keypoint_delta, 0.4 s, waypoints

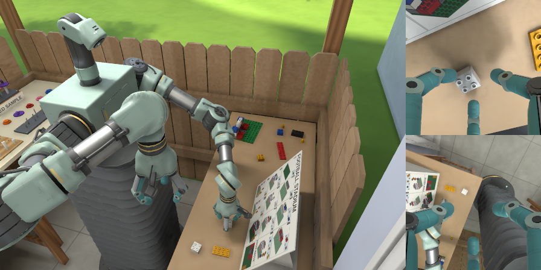R -123 534 433, 0 100 0, -88 -1 47, 60, tips 0 -38 146, 33 19 147, -33 19 146. L 50 976 638, 0 100 0, -16 0 -99, 53, tips 0 35 146, 29 -17 146, -30 -17 146. Base. Camera 1014, -3 64 77, 100 5 0

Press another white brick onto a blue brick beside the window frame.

R500500500504500498496500503t500501500i501499500m500500500 L501518499501499504499499496t500498501i499500501m501500501 B500500500
